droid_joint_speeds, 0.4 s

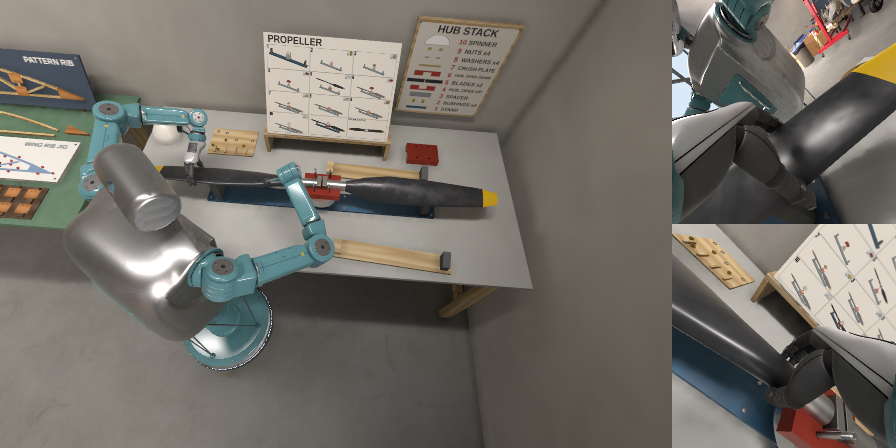R joints 72 31 -63 100 50 -73 31, 562 -81 134, 1 0 -100, 86 51 1, 45, tips 15 18 124, 22 81 125, 4 77 125. L joints 103 53 -113 91 -38 95 62, 359 260 133, -27 -15 -95, 81 50 -31, 96, tips 14 14 122, 21 -103 125, 3 -99 126. Torso joints 276. Base. Camera 4 -617 1199, 41 24 -88, 56 -83 4

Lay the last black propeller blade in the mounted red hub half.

[0.00, 0.00, 0.00, 0.00, 0.00, 0.00, 0.00, 0.37, 0.000, -0.032, 0.001, 0.000, 0.024, 0.000, 0.000, 0.024, 0.001, 0.00, 0.00, 0.00, 0.00, 0.00, 0.00, 0.00, 0.00, 0.001, 0.019, -0.010, 0.002, -0.025, -0.014, 0.002, -0.031, -0.007, 0.000, 0.000, 0.000, 0.000]
